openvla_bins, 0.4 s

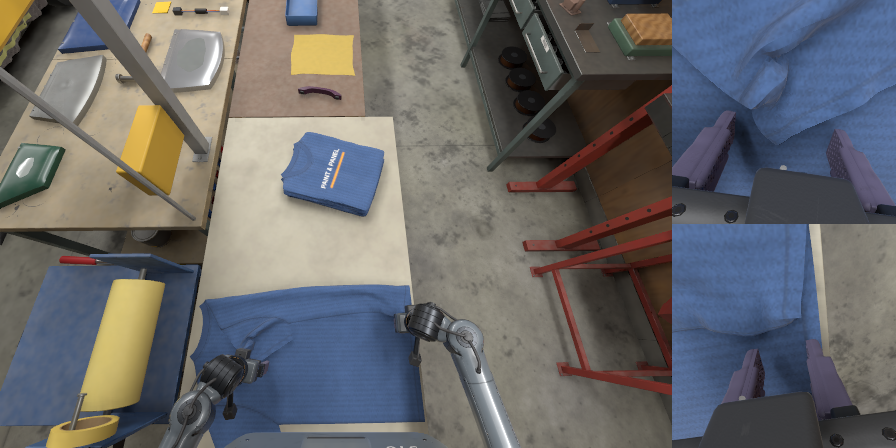R 211 305 803, 0 37 93, 100 -1 0, 40. L -254 413 774, -1 36 93, 99 15 -5, 85. Base. Head 0 69. Camera 900, 0 -36 -93

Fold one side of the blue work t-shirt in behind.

128 128 128 128 128 128 109 127 127 137 128 131 136 230 128 128 128 128 128
